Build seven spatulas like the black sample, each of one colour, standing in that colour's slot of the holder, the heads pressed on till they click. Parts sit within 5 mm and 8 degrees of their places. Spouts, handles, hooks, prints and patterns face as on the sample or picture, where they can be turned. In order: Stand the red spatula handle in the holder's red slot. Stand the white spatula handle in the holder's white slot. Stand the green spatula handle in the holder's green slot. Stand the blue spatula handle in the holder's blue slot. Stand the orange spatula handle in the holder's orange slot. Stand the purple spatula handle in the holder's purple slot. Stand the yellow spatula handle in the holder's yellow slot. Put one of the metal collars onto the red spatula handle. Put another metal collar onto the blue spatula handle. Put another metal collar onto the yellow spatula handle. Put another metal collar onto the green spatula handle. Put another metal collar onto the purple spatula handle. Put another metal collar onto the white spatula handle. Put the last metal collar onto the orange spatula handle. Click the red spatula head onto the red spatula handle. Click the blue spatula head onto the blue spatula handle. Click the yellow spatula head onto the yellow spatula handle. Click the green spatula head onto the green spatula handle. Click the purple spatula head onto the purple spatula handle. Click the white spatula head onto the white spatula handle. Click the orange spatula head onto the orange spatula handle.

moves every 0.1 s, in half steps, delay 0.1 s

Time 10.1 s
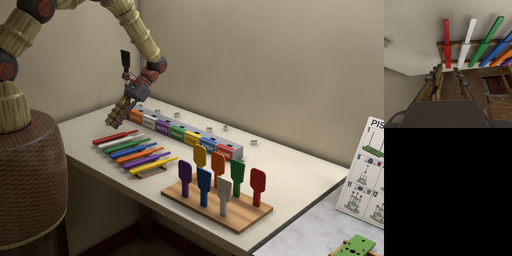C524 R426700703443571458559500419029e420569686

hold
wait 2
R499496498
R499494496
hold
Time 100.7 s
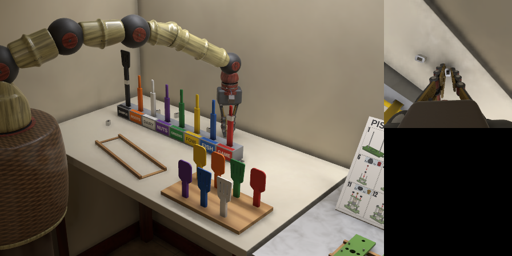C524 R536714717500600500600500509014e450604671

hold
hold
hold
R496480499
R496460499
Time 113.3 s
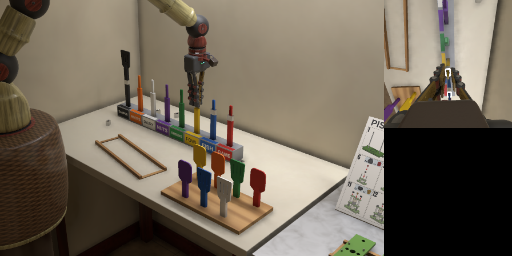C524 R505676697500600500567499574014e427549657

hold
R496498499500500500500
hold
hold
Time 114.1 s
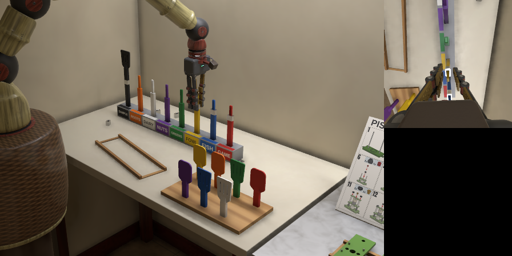C524 R505677697501600500567499574028e427549657

hold
hold
hold
hold
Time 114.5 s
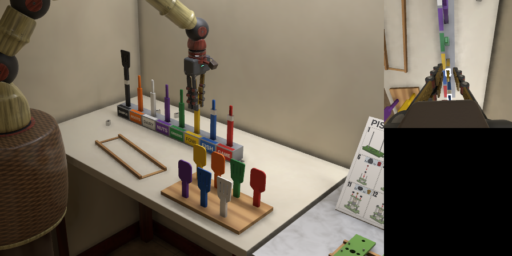C524 R505677697501600500567499574028e427549657

hold
R498480499
R498460499
R498426501
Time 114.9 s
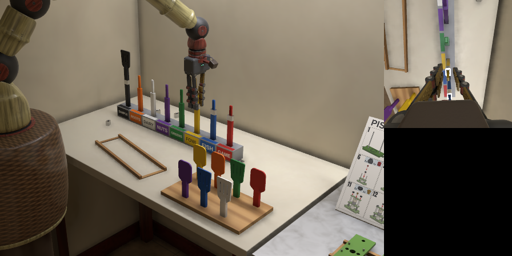C524 R505674697501600500567499574028e426548656

R495406505500504500500
R498410522500512500500
R497438543500522500500
R500484577499538502500
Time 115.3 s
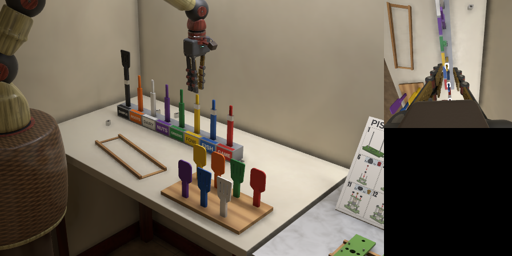C524 R505658701501600501573499568028e422542656

R499520603499552502500
R500544622500562500500
R497550628501568498500
R486552627501574498500
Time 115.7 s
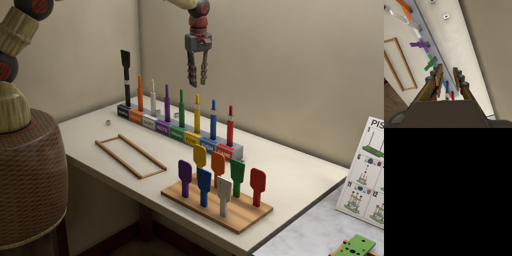C524 R506663722500600500592500539028e425550666

R473554621502578499500
R457560615502584499500
R440564606502590499500
R423570593502594499500
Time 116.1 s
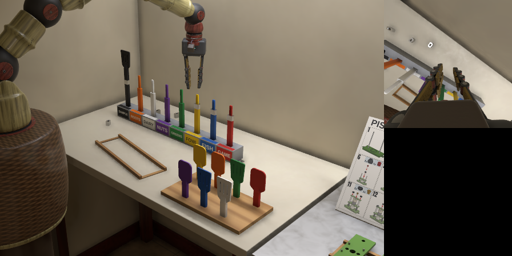C524 R500675746500600499598500483028e426565681

R418574581502592499500
R427582561502576499500
R447588542502554501500
R472580519502530501500
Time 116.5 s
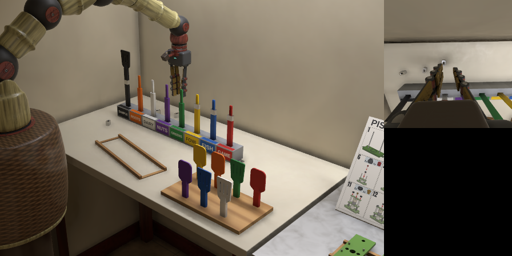C524 R485692762501600500572499431028e421574692

R488562505502512501500
R497536497
R499516498
hold
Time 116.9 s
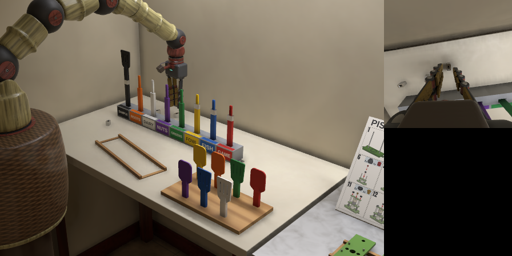C524 R483703764500600500566500425028e421581696

R499500498
hold
hold
hold
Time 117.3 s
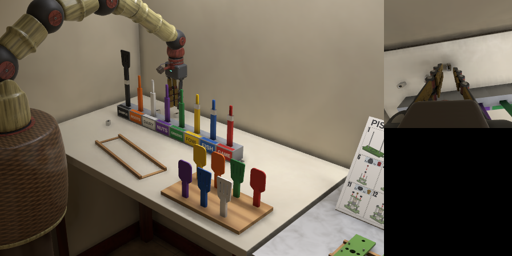C524 R483704764500600500566500425028e422582696

hold
R502496494
hold
R502496494
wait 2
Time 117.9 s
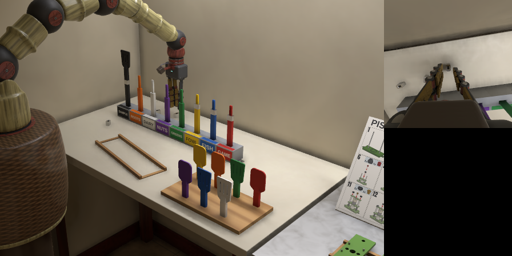C524 R483704764500600500566500425028e422582696

R499512496
R498528493
R498540493
R499538496500500500500
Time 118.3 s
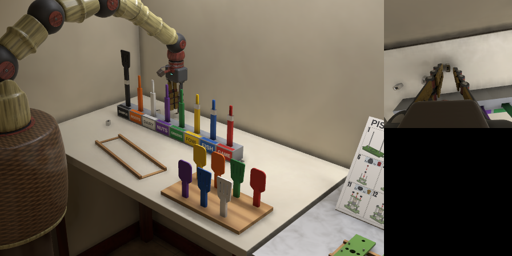C524 R483708763500600500566500425028e422584696

R499528496
R499516496
R501502498
hold
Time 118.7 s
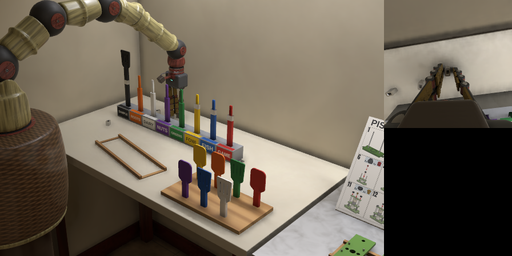C524 R483714763500600500566500425028e423588697

R499498498500500500472
R499496498
hold
hold
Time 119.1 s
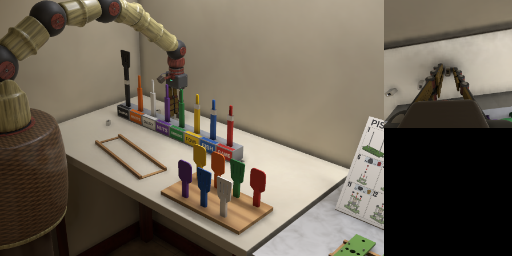C524 R483714763500600500566500425025e423589697

hold
hold
hold
hold
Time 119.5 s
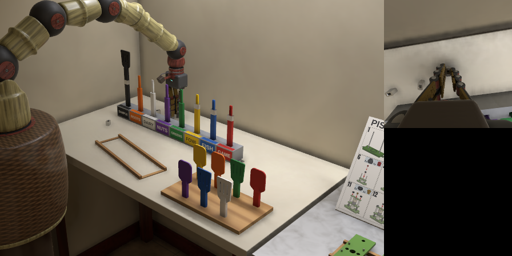C524 R483714763500600500566500425014e423589697

hold
hold
R499482498
R499464496
R502432494500496500500
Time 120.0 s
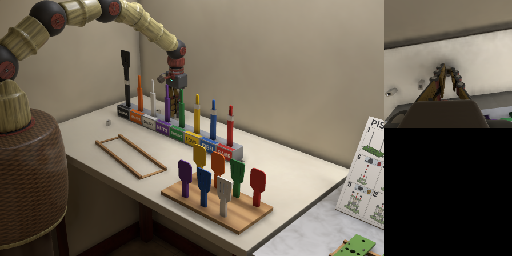C524 R483712763500600500566500425014e423586697

R502406486500490500500
R503388474500476500500
R504388455500460500500
R506396433499440502500
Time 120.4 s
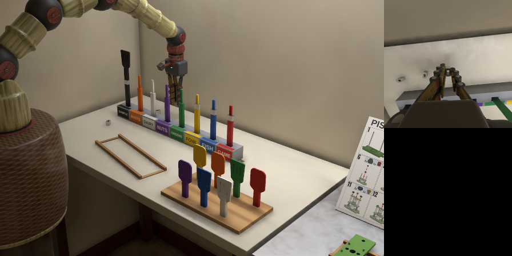C524 R483697761501600500572500431014e421575693

R508402417499424502500
R509410405499412502500
R510414401498408501500
R509418399498406501500
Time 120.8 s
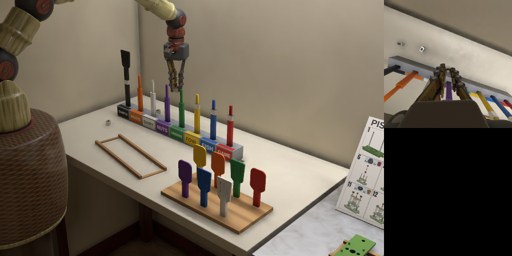C524 R484677746501600501597500474014e418557681

R508418401498406501500
R509420405498410501500
R508426411498416499500
R506442425498428499500
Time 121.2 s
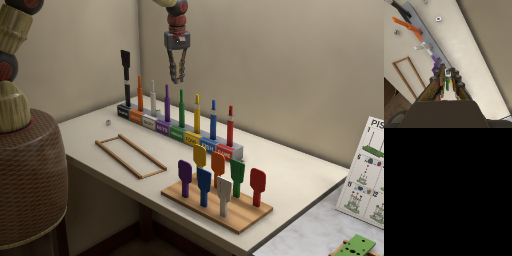C524 R486659724500600501590500545014e412540664

R504462441498444501500
R502492463498464501500
R501514480500482500500
R500520492500492500500
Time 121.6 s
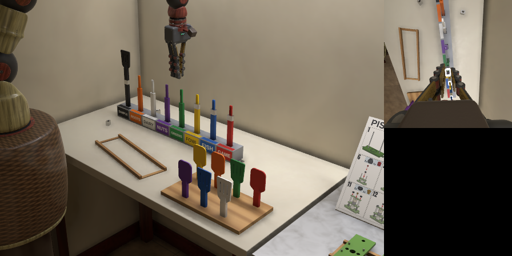C524 R487654713500600500569500573014e411536660

R499512496
hold
hold
hold
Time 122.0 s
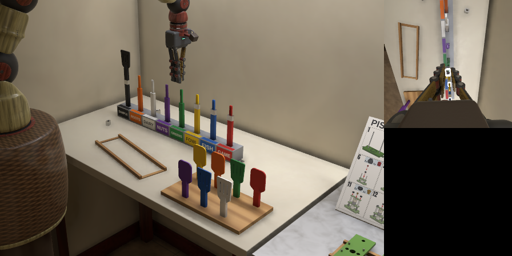C524 R487657713500600500567500574014e412537660

hold
R498498499
hold
R498498501
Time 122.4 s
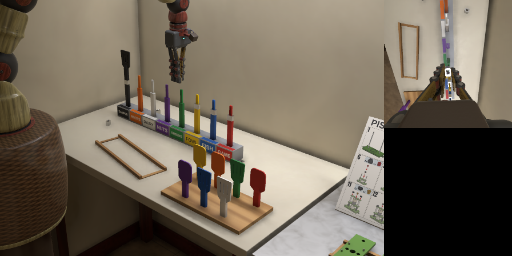C524 R487657713500600500567500574014e412537660

hold
R496498501
hold
hold
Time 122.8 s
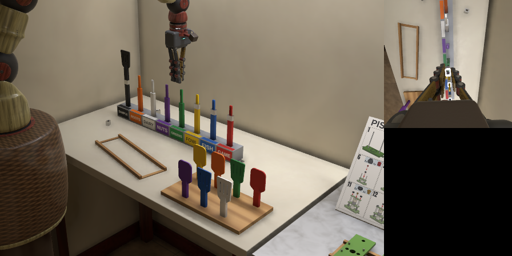C524 R487657713500600500567500574014e412537660

hold
R504504495
R509514490
R512524487
R514526487499500498500
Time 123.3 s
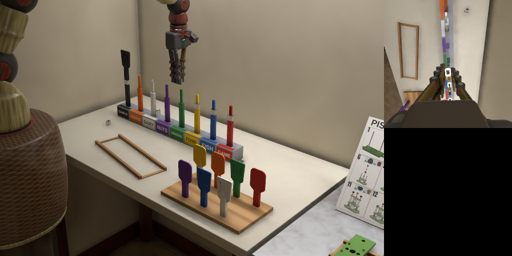C524 R488659712500600500567500574014e414539660

R506524491
R501524496
R496534499
R496544499
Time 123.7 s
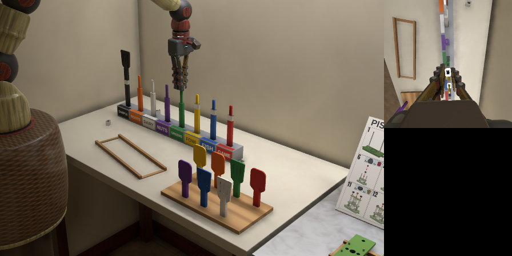C524 R490665711501600499567500574014e416542661

R496550499
R499546498
R499532498
R499516498502500499514
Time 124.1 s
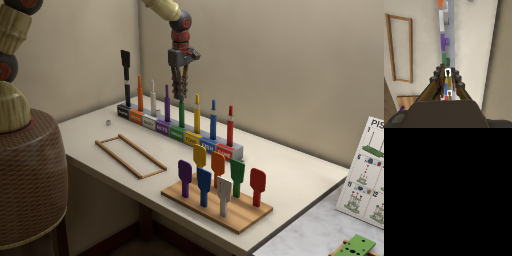C524 R490676711501600499567500574014e419546663

Re514506510
R496500499500500500500
hold
hold
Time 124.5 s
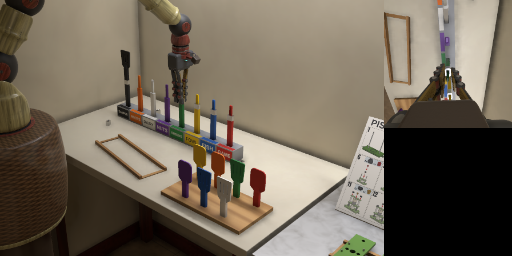C524 R490677711501600500567499574015e419546663

hold
hold
hold
hold
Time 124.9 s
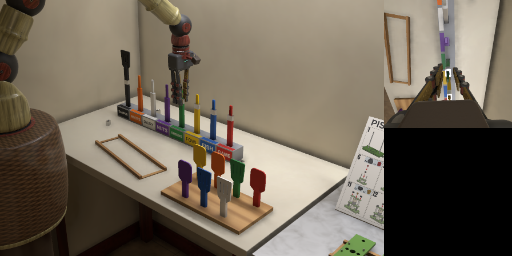C524 R490677711501600500567500574028e419546664

hold
hold
hold
R499480498
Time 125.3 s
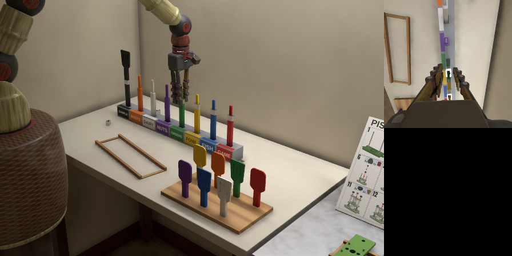C524 R490677711501600500567500574028e419546664

R499460498
R498428499
R495408503500498500500
R498410522500490500500
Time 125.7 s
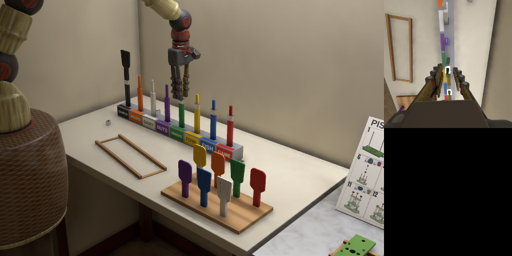C524 R490670711501600500567500574028e417543662

R497438543500482500500
R495484573499470502500
R494520600499460502500
R489546615499452502500
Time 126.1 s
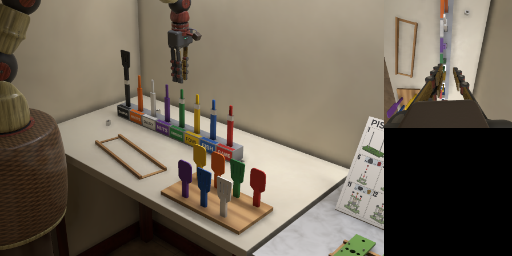C524 R489657719501600500558499582028e414540664

R487550623500448500500
R476554620502444501500
R463556614502440501500
R445560603502436499500
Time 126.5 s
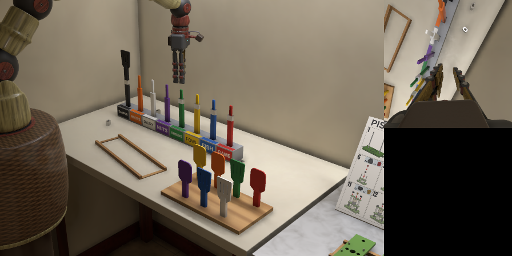C524 R487668744500600499525501597028e418554679

R429564595504434499500
R414570580504432501500
R409572567502434501500
R422582549502446501500
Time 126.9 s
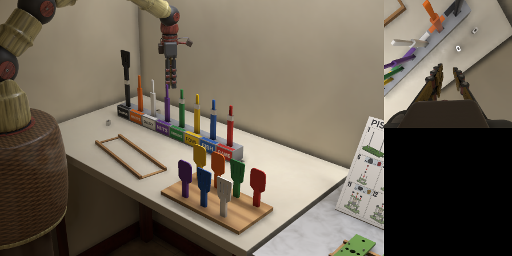C524 R472684766500600499473501596028e412567695

R443588534502460501500
R469578516502478501500
R488558505
R499532498504498501500
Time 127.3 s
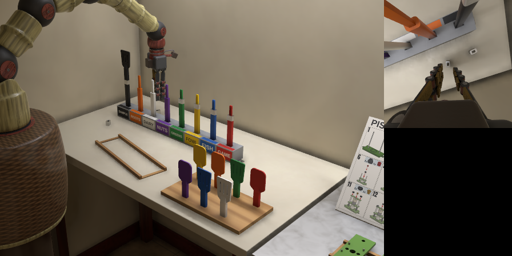C524 R462699773500600499451501587028e410574700

R499516496
R501502498
hold
hold
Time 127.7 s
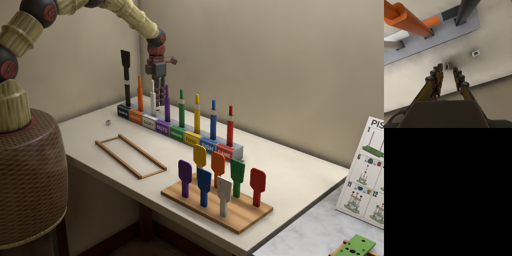C524 R462704773499600500450500587028e411577701

hold
R499496496
hold
hold
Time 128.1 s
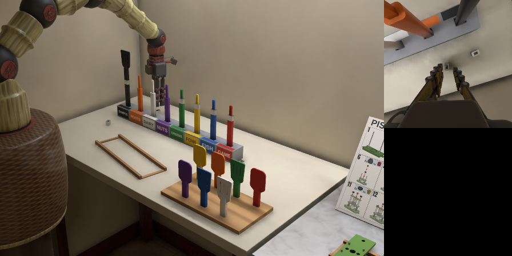C524 R462704773499600500450500587028e411577701

R502510492
R501526490
R501540490
R500540494501500498500
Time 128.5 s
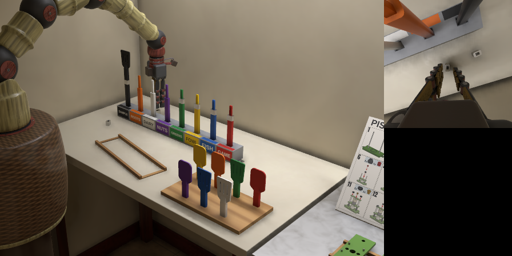C524 R462708772499600500450500587028e412580702

R501530496
R499514496
R499502496
R499498496
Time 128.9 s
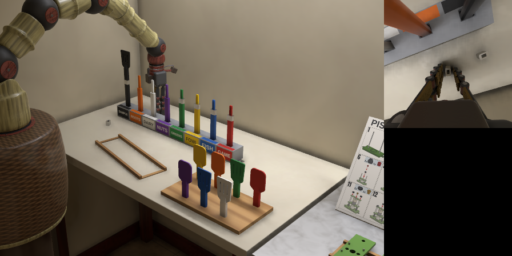C524 R462714772500600500450500587028e412582702

hold
R501496498500500500472
hold
hold
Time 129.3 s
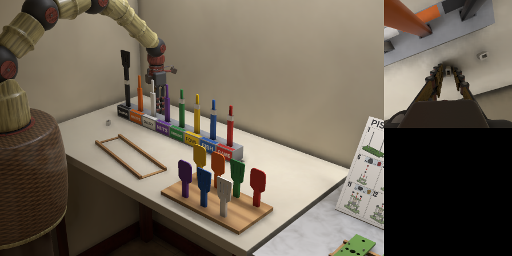C524 R462714772500600500450500587028e412583703

hold
hold
hold
hold
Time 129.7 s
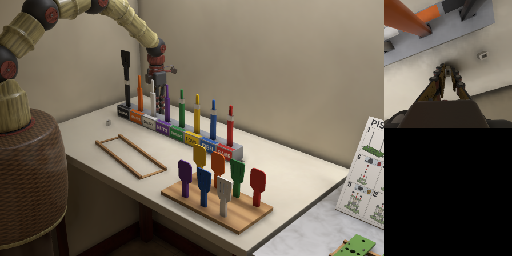C524 R462714772500600500450500587014e412582703

hold
hold
hold
hold
